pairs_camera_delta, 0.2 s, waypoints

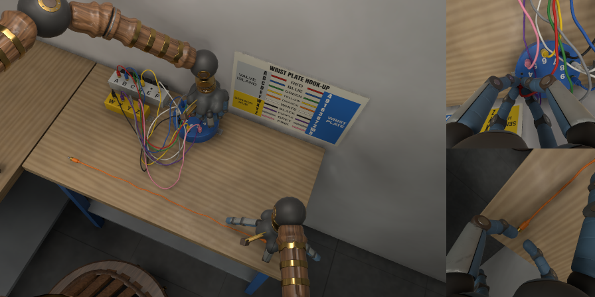R 153 289 1214, -4 45 89, 39 -81 44, 22, tips 0 -21 163, 146 0 157, 0 21 163, -145 0 159. L -45 -105 1330, 3 47 88, -99 12 -2, 8, tips 0 14 178, 14 0 180, 0 -14 178, -13 0 178. Base. Camera 1243, 5 -45 -89

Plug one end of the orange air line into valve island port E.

R: position x=+1 y=+7 z=+13 grip=-1 thumb thumb_x=+0 thumb_y=+0 thumb_z=+0 index index_x=+1 index_y=+0 index_z=+0 middle middle_x=+0 middle_y=+0 middle_z=+0 ring ring_x=-2 ring_y=+0 ring_z=-1 | L: position x=-2 y=+5 z=+5 rotation rx=-0.2 ry=+0.2 rz=-0.1 grip=-8 thumb thumb_x=+0 thumb_y=-14 thumb_z=-8 index index_x=-25 index_y=+1 index_z=-16 middle middle_x=+0 middle_y=+22 middle_z=-14 ring ring_x=+22 ring_y=+0 ring_z=-13 | base forward=+0 left=+0 turn_left=+0.0
